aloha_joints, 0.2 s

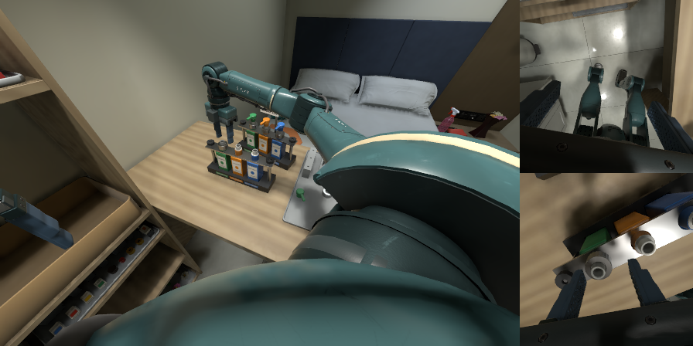R joints 78 43 -66 63 -103 100 101, 572 -357 182, -1 3 -100, -100 -9 1, 54. L joints 155 26 -132 120 -39 67 -119, 334 112 331, 0 0 -100, 0 -100 0, 110. Torso joints 415. Base. Head -45 45. Camera 87 -57 545, 50 -50 -71, -71 -71 0
[2.699, 0.456, -2.297, 2.089, -0.688, 1.167, -2.085, 1.00, 1.353, 0.755, -1.149, 1.095, -1.805, 1.738, 1.768, 0.49, 0.415, 0.000, 0.000, 0.000, -0.786, 0.784]

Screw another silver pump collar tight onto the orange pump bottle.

[2.700, 0.455, -2.296, 2.089, -0.688, 1.167, -2.084, 1.00, 1.338, 0.908, -1.122, 1.299, -1.750, 1.789, 1.698, 0.49, 0.415, 0.000, 0.000, 0.000, -0.784, 0.784]
